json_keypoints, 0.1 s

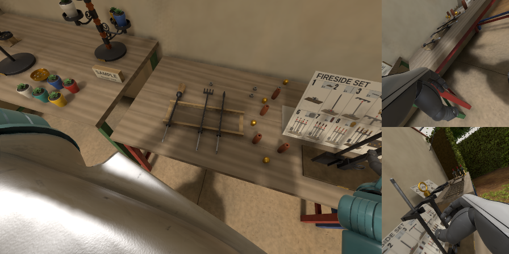R 535 -302 910, 92 18 -34, 20 -98 3, 28, tips 15 26 124, 21 68 125, 4 69 125. L 95 419 610, 0 0 -100, -100 0 0, 49, tips 15 -15 124, 21 -79 126, 4 -79 125. Base. Head 33 59. Camera 146 37 1295, 44 28 -85, 54 -84 0
{"right": {"points": [424.4, -323.4, 950.7, 530.5, -278.4, 909.6, 540.2, -325.1, 911.2], "thumb": [15.2, 25.6, 124.2], "index": [21.3, 68.1, 125.4], "middle": [4.1, 68.6, 125.0]}, "left": {"points": [94.7, 419.6, 730.5, 60.1, 419.1, 610.4, 129.6, 419.3, 610.5], "thumb": [15.2, -14.7, 124.2], "index": [21.0, -79.1, 125.6], "middle": [4.2, -79.2, 125.4]}, "base": [0.0, 0.0, 0.000], "head": [0.572, 1.024]}

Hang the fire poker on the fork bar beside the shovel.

{"right": {"points": [434.9, -330.7, 969.1, 530.8, -282.3, 910.5, 542.8, -328.6, 911.4], "thumb": [15.3, 25.5, 124.2], "index": [20.6, 68.0, 125.3], "middle": [4.1, 68.7, 125.0]}, "left": {"points": [94.7, 419.7, 730.6, 60.1, 419.2, 610.6, 129.6, 419.4, 610.7], "thumb": [15.3, -14.2, 124.2], "index": [21.0, -79.2, 125.5], "middle": [4.2, -79.3, 125.3]}, "base": [0.2, 0.1, 0.000]}
